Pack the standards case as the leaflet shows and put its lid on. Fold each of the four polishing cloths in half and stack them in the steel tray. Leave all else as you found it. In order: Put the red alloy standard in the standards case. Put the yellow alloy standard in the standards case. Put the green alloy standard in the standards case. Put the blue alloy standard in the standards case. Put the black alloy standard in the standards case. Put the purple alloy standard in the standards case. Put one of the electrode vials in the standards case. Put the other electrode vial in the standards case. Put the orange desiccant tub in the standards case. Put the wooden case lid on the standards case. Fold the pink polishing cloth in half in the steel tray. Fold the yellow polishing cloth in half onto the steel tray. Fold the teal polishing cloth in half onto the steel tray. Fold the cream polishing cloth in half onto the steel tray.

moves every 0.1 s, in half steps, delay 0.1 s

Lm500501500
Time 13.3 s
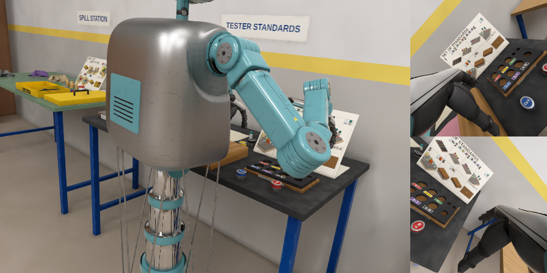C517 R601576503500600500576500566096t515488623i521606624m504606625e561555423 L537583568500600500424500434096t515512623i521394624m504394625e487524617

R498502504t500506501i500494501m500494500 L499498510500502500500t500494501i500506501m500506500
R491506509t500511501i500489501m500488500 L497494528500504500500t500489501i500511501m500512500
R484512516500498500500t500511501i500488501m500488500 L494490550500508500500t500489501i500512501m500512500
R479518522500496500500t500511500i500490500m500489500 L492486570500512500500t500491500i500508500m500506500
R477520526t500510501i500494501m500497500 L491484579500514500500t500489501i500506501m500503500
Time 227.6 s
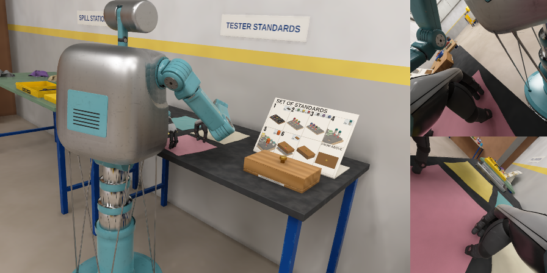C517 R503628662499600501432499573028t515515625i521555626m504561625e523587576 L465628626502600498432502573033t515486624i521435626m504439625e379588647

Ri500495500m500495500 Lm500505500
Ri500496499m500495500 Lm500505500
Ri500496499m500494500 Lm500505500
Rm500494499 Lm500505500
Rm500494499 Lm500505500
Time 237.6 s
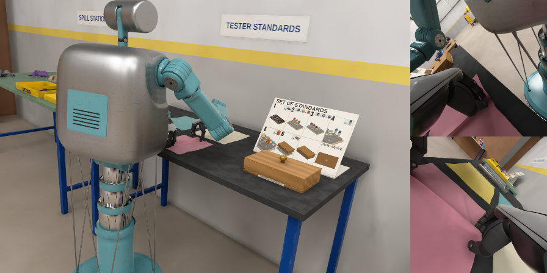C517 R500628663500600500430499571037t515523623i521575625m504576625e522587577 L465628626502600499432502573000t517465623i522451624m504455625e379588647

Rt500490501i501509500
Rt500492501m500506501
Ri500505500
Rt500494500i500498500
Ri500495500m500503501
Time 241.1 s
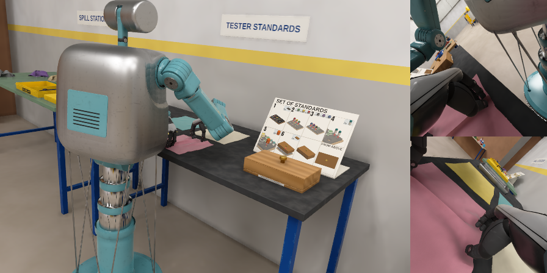C517 R500628664500600501429500571048t515516624i521579625m505580625e522587578 L464628626502600499432502573000t517465623i522451624m504455625e379588647

R502506496498500500500t500498501
hold
R500504498
R500502498t500498500
Rt500497500m500497499
R502500498
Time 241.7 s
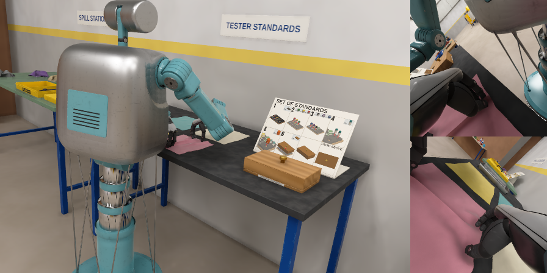C517 R500628663500600500430500571050t515515625i521580625m504580625e522587578 L464628626501600499432502573000t517465623i522451624m504455625e379588647

Rt500499500
R500500500m499500500
Rm500502501
Ri499499500
hold
Rt500503500i500497500m500497500
Rt500509500i500492500m500495500
R500502500502500502500t500510500i500490500
Rt500505500i500495500m500495500
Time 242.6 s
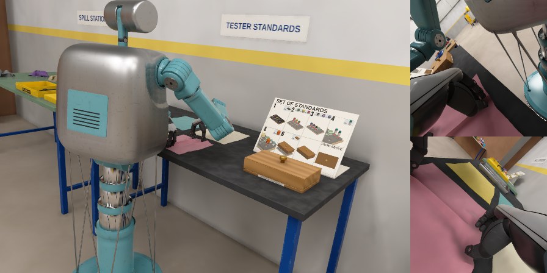C517 R500628663500600500429500571045t515516625i521577625m504576625e522587578 L464628626501600499432502573000t517465623i522451624m504455625e379588647

Rt500504500i500496500m500495500
Rt500504499i500497499m500499499
Rt501515497i500490498m500496499
Rt502525493i500484496m500493498
Rt502524493i500485496m500492498
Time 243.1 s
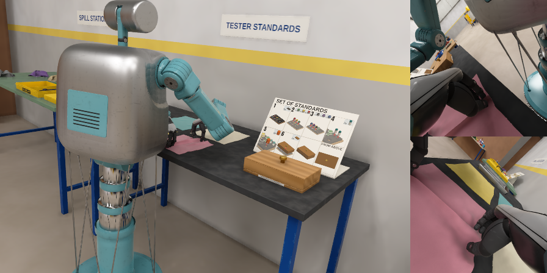C517 R500628663500600501430499571030t515524624i521567625m504571625e523587577 L464628626501600499432502573000t517465623i522451624m504455625e379588647

Rt501512496i500491498m500494499
Rt499500501i500499500
Rt499495502i500501501m500500501
Rt499494502i500501501
Rt499494503i500502502
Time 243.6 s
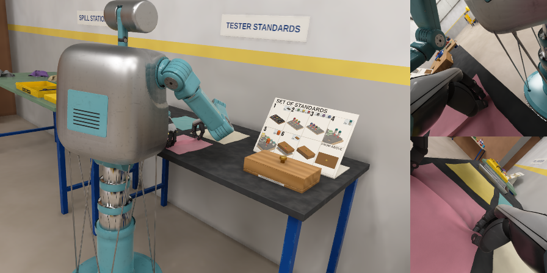C517 R500628663499600501430499571004t516541620i521556623m504563623e522587577 L464628626501600499432502573000t517465623i522451624m504455625e379588647

Rt499495502i500502501m500501501
Rt499488503i500512502m500506502
Ri500511501m500506501
Rt500491501
Rt500494500
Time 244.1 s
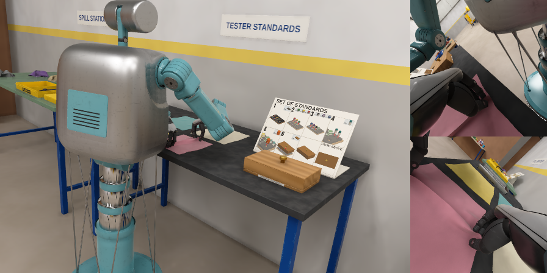C517 R500628663499600501430499571023t515529624i521566625m504567625e522587577 L464628626501600499432502573000t517465623i522451624m504455625e379588647

Rt500495500
Rt500495500
hold
hold
R498500502t501499500i500499500m500499500
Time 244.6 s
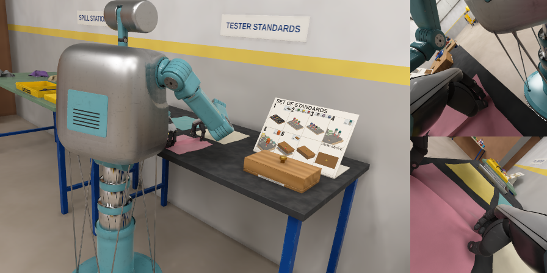C517 R500628663500600501430499571031t515523624i521569625m504569625e522587577 L464628626501600499432502573000t517465623i522451624m504455625e379588647

R498502504t500504500i500495500m500496500
R496502504
R496502504i500495500m500496500
R495502506t500505500i500495500m500496500
R495502506i500495500m500496500
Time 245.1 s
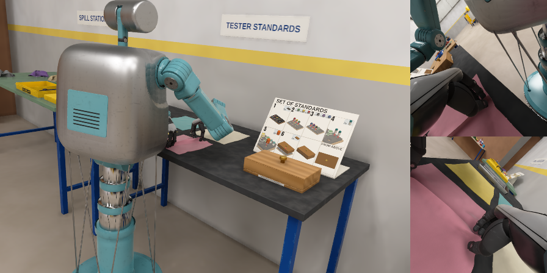C517 R499628664500600501430499571025t515524624i521564625m504565625e522587578 L465628626501600499432502573000t517465623i522451624m504455625e379588647

R495502506t500505500i500495500m500496500
R495502506t500506500i500495500m500496500
Rt500507500i500495500m500496500
Rt500503499i500495500m500496500
Ri500494500m500495500
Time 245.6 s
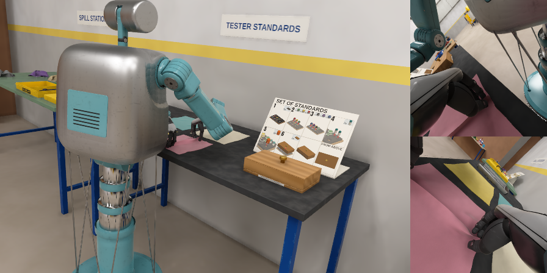C517 R498628665500600500430500571016t515526625i521556626m504559625e521587579 L464628626501600499432502573000t517465623i522451624m504455625e379588647

Ri500494500m500495500
Ri500494499m500495500
Ri500494498m500495500
Rm500495500
Rm500495500
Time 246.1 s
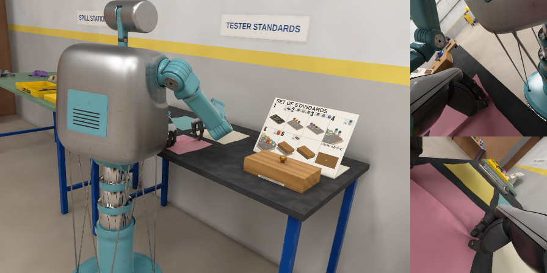C517 R498628665499600501430499571006t515528624i521548625m504552625e521587579 L464628626502600499432502573000t517465623i522451624m504455625e379588647

Rt500502500i500502501m500499500
Rt501512498i499496499m500498498
Rt502521494i498489495m500495496
Rt503526490i498484492m501492495
Rt503524491i499484492m501492496
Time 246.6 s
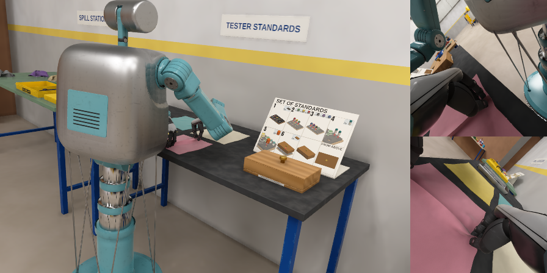C517 R498628665500600501430499571000t514534623i519548625m504549624e521587579 L465628626501600499432502573000t517465623i522451624m504455625e379588647

hold
R500498500i499483492 L500500500
R500490500t503524491m499491496 L500492500
R500480500 L500482500
R500468500t503525490i498483491m500490495 L500468500
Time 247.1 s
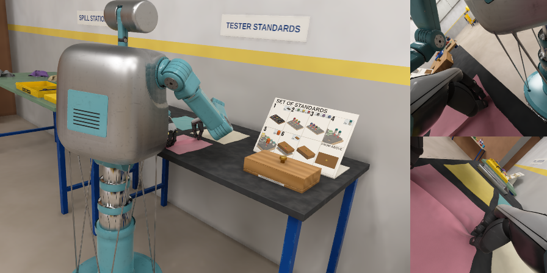C517 R498627665500600501430499571000t515534624i520547624m504549625e522587579 L464627626501600499432502573000t517465623i522451624m504455625e379588648

R500458502t503525490m502491496 L500458500
R502454502t503525490 L502454502
R504456504 L504454504
R505458509500498500500 L505456507
R505458513 L509458509
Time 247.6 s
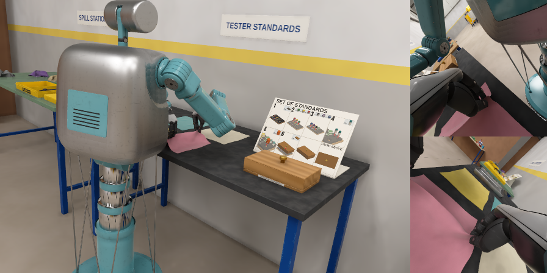C517 R499616665500600501429499571000t516535624i522548625m503545624e524584581 L465616627502600499432502573000t517465623i522451624m504455625e381585651

R506458517 L511460513500498500500
R508460519498498500500 L512462517
R512462521 L514462520500498500500
R511464523500498500500 L516462520500498500500
R513464524500498500500 L516462520500498500500
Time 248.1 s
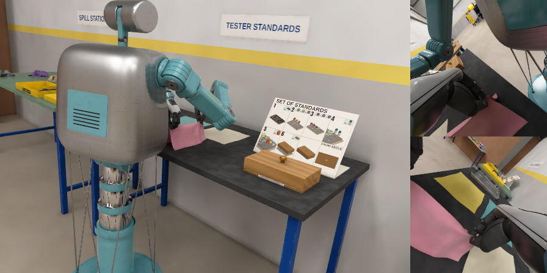C517 R501605670500600500428500570000t516535624i522548625m503545624e525578587 L468605631502600499431502572000t517465623i522451624m504455625e385579654

R513464524500496500500 L516464522500498500500
R512466521 L514468520500496500500
R508470519 L512472517
R506478515 L509478511
R505486509 L507484509
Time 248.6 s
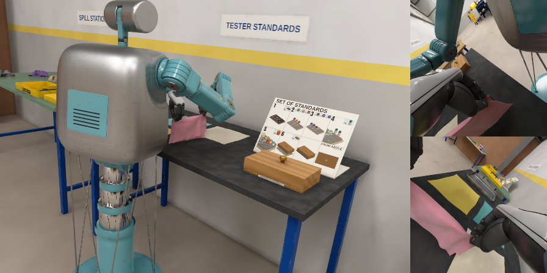C517 R504596676499600500427499568000t516535624i522548625m503545624e525572595 L472596636502600499429502570000t517465623i522451624m504455625e390574657

R504492504
hold
hold
hold
R500500500500498500500
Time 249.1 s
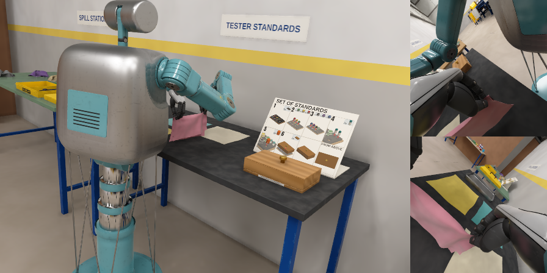C517 R504594677499600500427499568000t516535624i522548625m503545624e525570596 L472595637502600499429502570000t517465623i522451624m504455625e391572657

hold
hold
hold
hold
hold
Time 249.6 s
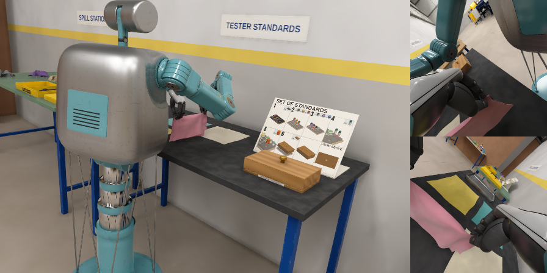C517 R504594677499600500426499568000t516535624i522548625m503545624e525570596 L472595637502600499429502570000t517465623i522451624m504455625e391572657

hold
hold
hold
hold
hold
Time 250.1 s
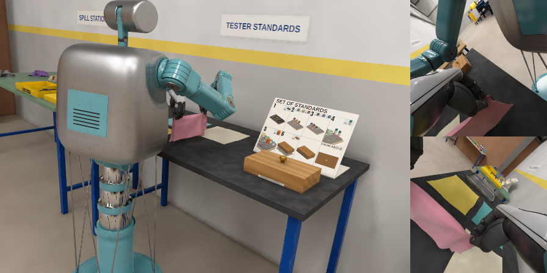C517 R504594677499600500426499568000t516535624i522548625m503545624e525570596 L472595637502600499429502570000t517465623i522451624m504455625e391572657

hold
hold
hold
hold
hold
hold
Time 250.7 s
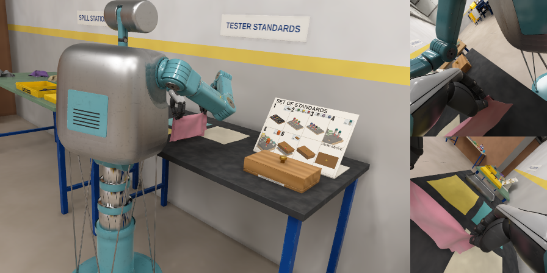C517 R504594677499600500426499568000t516535624i522548625m503545624e525570596 L472595637502600499429502570000t517465623i522451624m504455625e391572657

hold
B501501500
B503506500
B506514500
B510523501
B514531501
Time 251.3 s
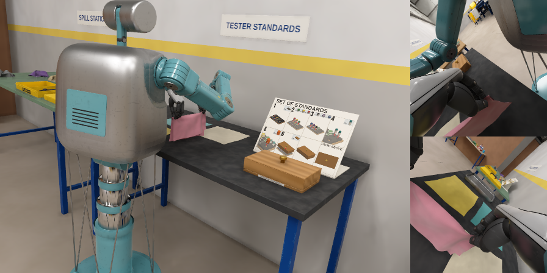C517 R502594680499600501426499568000t516535624i522548625m503545624e523570599 L470595640501600499429502570000t517465623i522451624m504455625e389572660

B518539501
B520545501
B522550502
B524554502
B526557502
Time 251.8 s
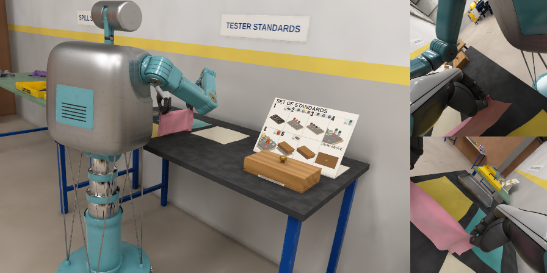C517 R482594700499600500426499567000t516535624i522548625m503545624e505570617 L451595660502600499429502570000t517465623i522451624m504455625e371572677

B528559501
B528561501
B528561502
B527560502
B526557502
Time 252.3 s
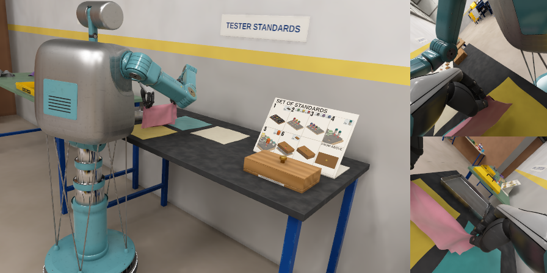C517 R456594728500600500425499567000t516535624i522548625m503545624e480570645 L425595688502600499428502569000t517465623i522451624m504455625e345572704

B524554502
B522549501
B520544501
B517538501
B514531501
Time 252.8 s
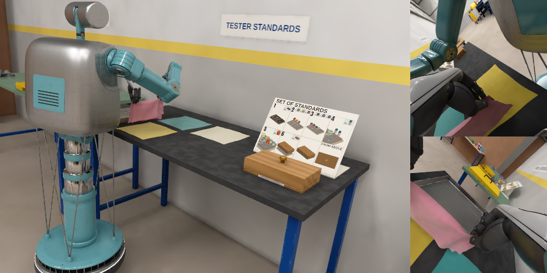C517 R434594751500600500425500566000t516535624i522548625m503545624e458570669 L403595710502600499428502569000t517465623i522451624m504455625e323572727

B510523501
B507514500
B503506500
hold
hold
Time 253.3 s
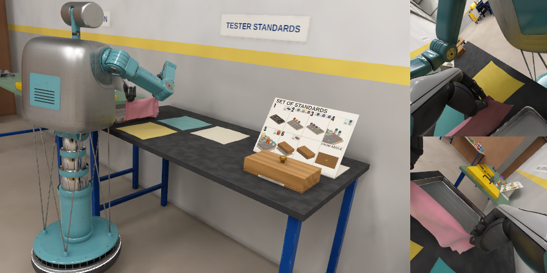C517 R427594758500600500425500566000t516535624i522548625m503545624e449570678 L396595718502600499428502569000t517465623i522451624m504455625e314572736

hold
hold
hold
hold
hold
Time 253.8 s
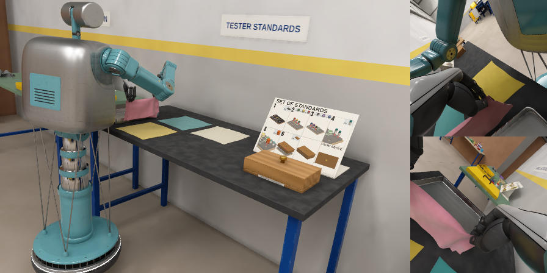C517 R427594758499600500425499566000t516535624i522548625m503545624e449570678 L396595717502600499428502569000t517465623i522451624m504455625e314572736

hold
hold
hold
hold
hold
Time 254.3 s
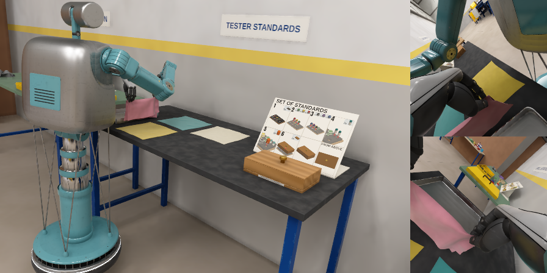C517 R427594758499600500425499566000t516535624i522548625m503545624e449570678 L396595717502600499428502569000t517465623i522451624m504455625e314572736

hold
hold
hold
hold
hold
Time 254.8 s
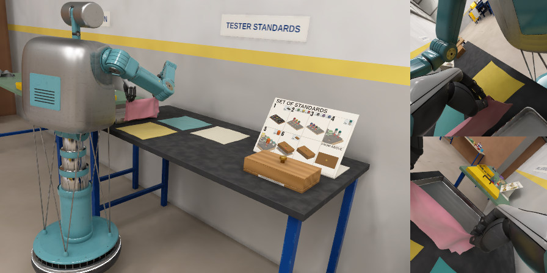C517 R427594758499600500425499566000t516535624i522548625m503545624e449570678 L396595717502600499428502569000t517465623i522451624m504455625e314572736

hold
hold
hold
hold
hold
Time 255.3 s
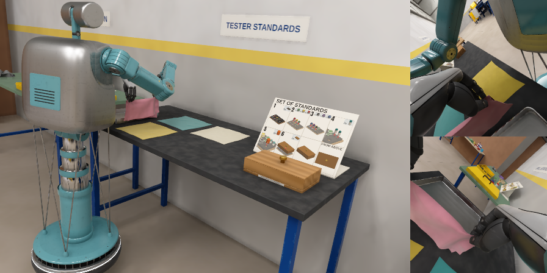C517 R427594758499600500425499566000t516535624i522548625m503545624e449570678 L396595717502600499428502569000t517465623i522451624m504455625e314572736

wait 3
R494496503 L493498505
R487492509502502500500 L484494512
R480488518 L476490519502500502500
R473486523 L471486523
R469486525502500502500 L469484525i498512494
R469486525 L469484525502500502500
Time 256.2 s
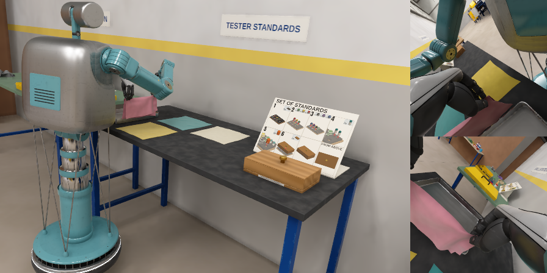C517 R423592761499600501426499567000t516535624i522548625m503545624e447569681 L391593721501600500427501569000t517465623i522451624m504455625e310571738

R469486525502500502500 L469488525502502504500
R469488525502500502500 L469490525
R469492525504500502500 L469494527502500502500
R469498527 L469496527504500502500
R469500527502500502500 L469500527502500504500
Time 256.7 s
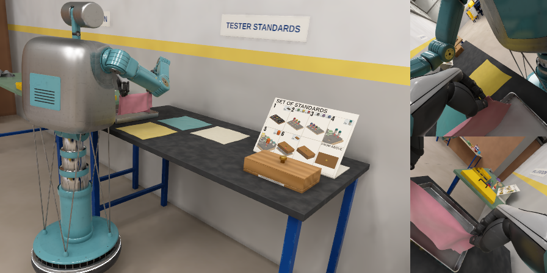C517 R415589768497600503426496567000t516535624i522548625m503545624e442566687 L383589728499600501428499569000t517465623i521450624m504455625e304570741

R469500527504502504500 L469502527502500504500
R469502527 L469502527
R469502527504500502500 L469502527504500502500
R469502527 L469502527504500504500
R469502527504500502500 L469502529
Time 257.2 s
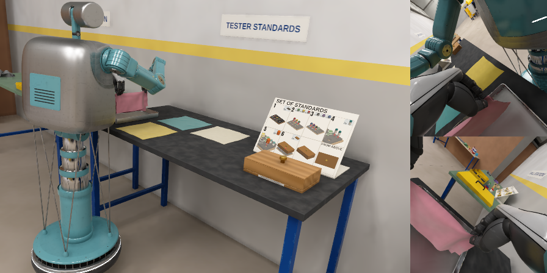C517 R406589775494600505426492567000t516535624i522548625m503545624e435564692 L374590735496600503428495569000t517465623i521450624m504455625e297569742

R469502529504500504500 L469502529502500502500
R469502529 L469504527504500504500
R469502527502500502500m502493496 L469504527
R469502527504500502500 L469502527502500502500
R469506527504500502500 L469506527504500504500
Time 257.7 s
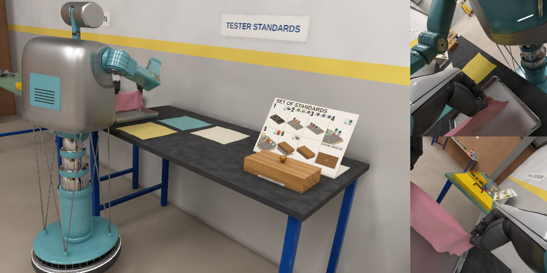C517 R397590783492599507426489567000t516535624i522548625m503545624e428561697 L365590743493600506428491569000t517465623i521450624m504455625e291567743

R471508527504500504500 L471510527504500504500
R471512525506500505500 L471512527504500504500
R473514523506500505500e483486510 L473514523506500505500
R482516516506500505500e493492505 L480518516507500507500
R493520509507502507500e504508496 L491522507507500509500
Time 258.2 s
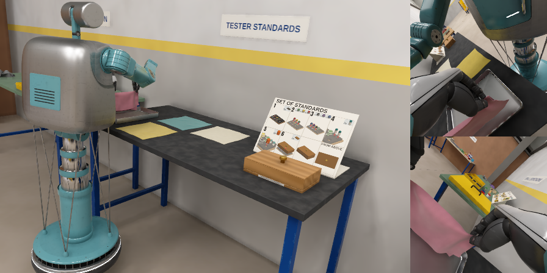C517 R389592790488599511427484566000t516535624i522548625m504545624e420557701 L357593750490599509429486569000t517465623i521450624m504455625e285566744

R504526496509500509500e518528484 L504528496507500509500
R516530488509500511500e529540475 L516530488509500509500
R520532482509500511500e529544471 L520530482509500509500
R522530480507500509500 L522530480507500507500
R523528478506500505500 L525530479506500505500
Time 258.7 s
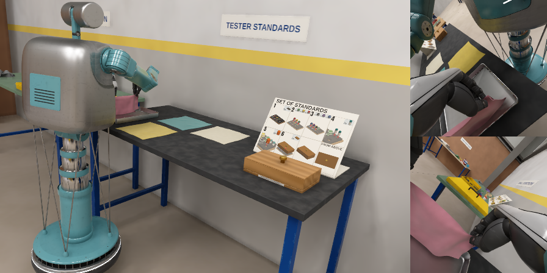C517 R390599789480596518429473565000t516535624i522547625m504545624e425564697 L358600749482597516430476567000t517465623i521450624m504455625e287568743

R525530477504500504500 L523530478504500504500
R525528479 L525528479
R525528479502500502500 L525528479502500502500
R525530479502500502500 L523528478504500502500
R523528478502498504500 L523528478504500502500
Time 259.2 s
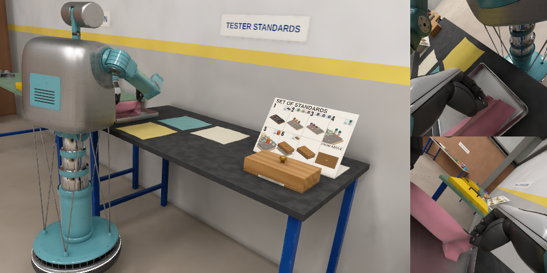C517 R397607783477595521430468564000t516535624i522547625m504545624e431572689 L365608743478596519431471566000t517465623i521450624m504455625e293571741

R520524482502500504500 L522526480502500502500
R518522484502500502500 L518524484502500502500
R514518487 L514516487
R509512491502500500500 L509510491
L505506494
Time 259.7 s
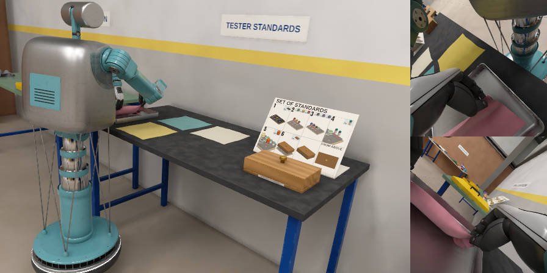C517 R402613779474594523430466563000t516535624i522547625m504545624e433577684 L370615739476595521432468566000t517465623i521450624m504455625e298574739

R502502498
hold
hold
hold
R497492506500500502500 L496492504502500502500
R495484509502500502500 L489484505
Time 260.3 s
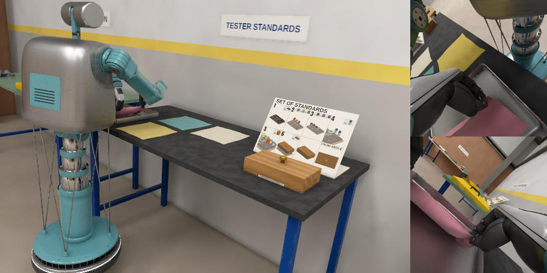C517 R402614778474594523430465563000t516535624i522547625m504545624e434578683 L370615738476595521432468566000t517465623i521450624m504455625e299574739

R490476513504500504500 L485476508504500504500
R486470515504500504500 L484470512504500504500
R484464516506500505500 L484466516504500504500
R482464516506500505500 L482466516503500506500
R482466514504500504500 L482466514505500507500
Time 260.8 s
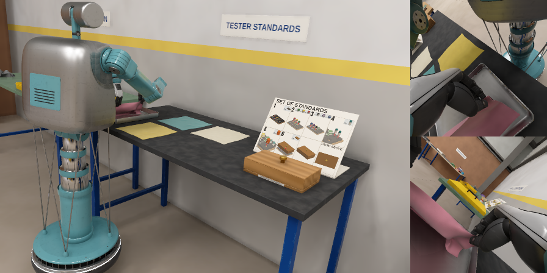C517 R399607782471592526432461562000t516535624i522547625m504545624e432576686 L367609741473593524433464565000t517465623i521450624m504455625e298571741

R484466514504500504500 L482466514506498505500
R482466516504500504500 L482468516504498504500
R480468518504500502500 L480468518502500504500e486470517
R480470518502500502500 L478470518e480462520
R478470518 L478470518e478468516
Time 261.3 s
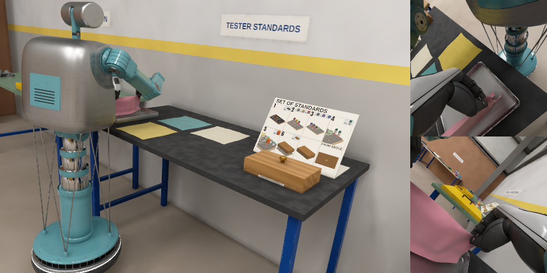C517 R394598786468590529433456560000t516535624i522548625m504545624e430573689 L362600745469591527434459563000t517465623i521450624m504455625e296565744

R478470518 L476470517e479476510
R478470520 L476470517e479474510
R476474519 L476474519e475468511
R476478519 L476478519e475472509
R475488523 L475488521
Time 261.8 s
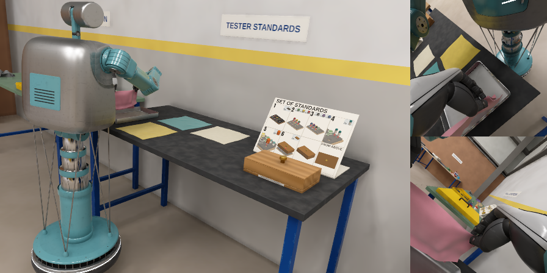C517 R388590791467590529434456560000t516535624i522548625m504545624e426567695 L355592750469591528435458563000t517465623i521450624m504455625e289556748

R473496525 L473498525
R471504529 L471504529
R473508529e467462524 L471508529
R477512526e469458523 L475514525
R484516520e467462520 L482518518
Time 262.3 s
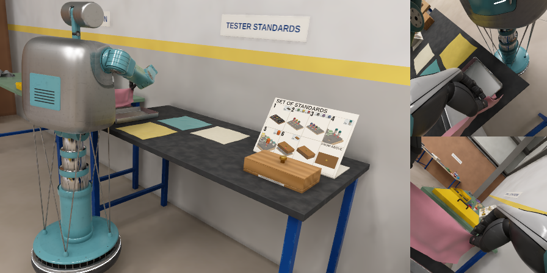C517 R380590798467590529433456560000t516535624i522548625m504545624e418559701 L348591757469591527435459563000t517465623i521450624m504455625e283555748

R493524509e479480510 L493524507
R504528498e500502498 L504528496
R517526488e526524487 L516526488
R524520481e541532478 L522520480
R529516475e549534473 L527514475
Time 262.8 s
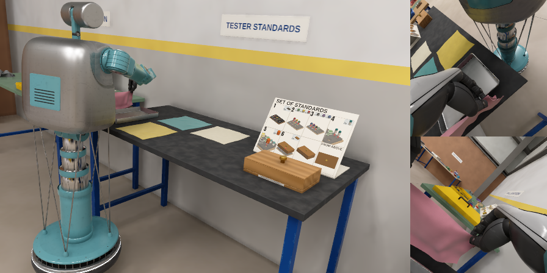C517 R380596799467590529434456560000t516535624i522548625m504545624e416556703 L347597759469591527435458563000t517465623i521450624m504455625e282557747

R529512473 L529510471
R527508473 L527508475
R523506476 L523506478
R518506484 L516506484
R513504489 L511504489
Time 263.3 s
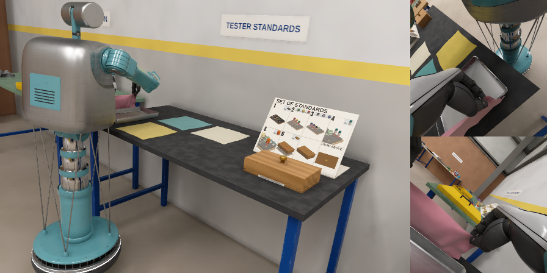C517 R387599793467590529434456560000t516535624i522548625m504545624e428564696 L354600752468591527435458563000t517465623i521450624m504455625e287560747

L507502495
R502500498
hold
hold
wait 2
R504504496 L504504496
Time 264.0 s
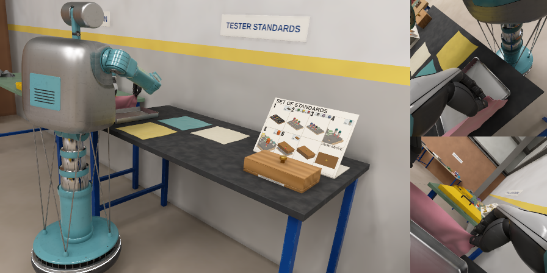C517 R388599791467590529434456560000t516535624i522548625m504545624e429565694 L356601751469591527435458563000t517465623i521450624m504455625e289560747

R511508491 L509508491
R518512486 L516512486
R520514484 L518514482
R520518482 L520516480
R520518480 L520518480
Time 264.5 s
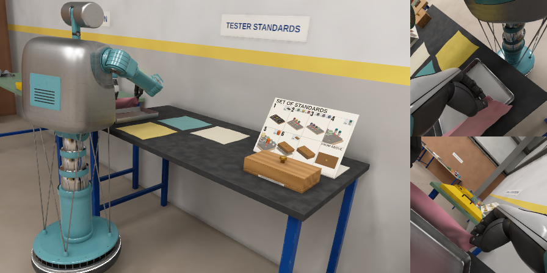C517 R392602788467590529434456560000t516535624i522548625m504545624e432568692 L359603747468591527435458563000t517465623i521450624m504455625e291562746

R522518480 L520518480
R520518482 L520518480
R520518482 L520518482
R520520482 L520520482
R520520484 L520522482
